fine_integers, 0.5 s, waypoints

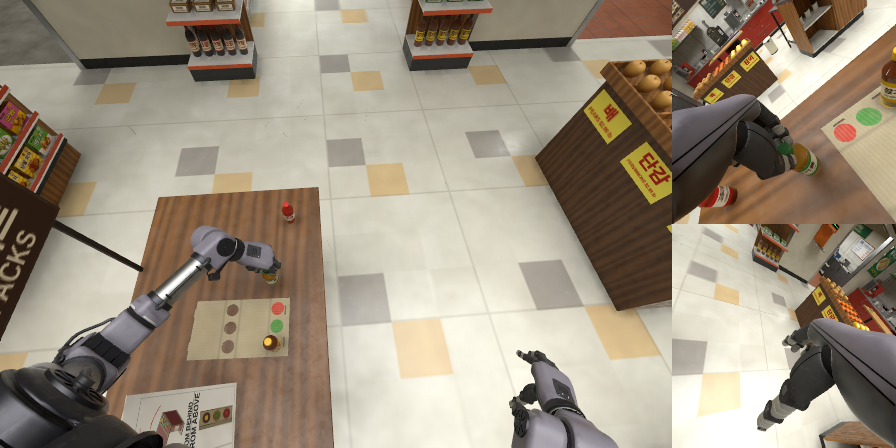R 423 -355 198, 0 0 -100, 100 0 0, 96, tips 15 -12 123, 26 105 124, 5 106 125, -16 106 122, -40 102 103. L 350 361 117, 0 0 -100, -49 87 0, 14, tips 15 -30 124, 21 -58 126, 5 -60 125, -11 -40 63, -27 -38 56. Base. Head 30 62. Camera 216 32 960, 41 23 -88, 50 -87 0
42303,-35535,19844,22210,22218,-8,9600,1501,-1203,12307,2592,10542,12444,500,10633,12532,-1610,10618,12174,-3972,10202,10318,35035,36122,11703,-7949,30384,-43,1373,1457,-3038,12421,2143,-5849,12594,500,-5974,12490,-1136,-3997,6294,-2708,-3752,5648,0,0,0,5222,10807

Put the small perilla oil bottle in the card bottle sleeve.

42316,-35508,19845,22209,22217,-6,9600,1499,-1201,12307,2592,10539,12445,500,10631,12533,-1610,10615,12175,-3972,10200,10320,28440,34107,14408,-7940,30384,-53,0,1751,-4726,11926,2041,-4824,12289,500,-5143,12212,-1140,-4100,5803,-2711,-3855,5329,1,0,0,5216,10807
